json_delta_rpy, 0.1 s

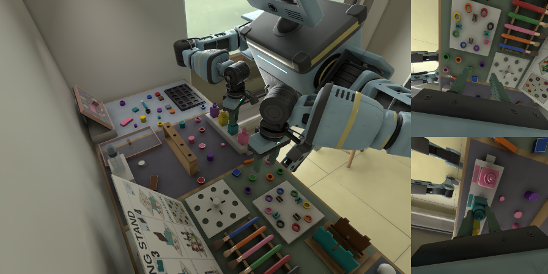R 332 9 98, 0 0 -100, 84 55 0, 27. L 410 303 172, 0 0 -100, 100 10 0, 48. Base. Camera 728 602 666, -30 -67 -68, -90 43 -3

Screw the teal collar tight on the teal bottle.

{"right": {"rotation": {"roll": 0.0, "pitch": 0.0, "yaw": -12.6}, "grip": 0.15}}
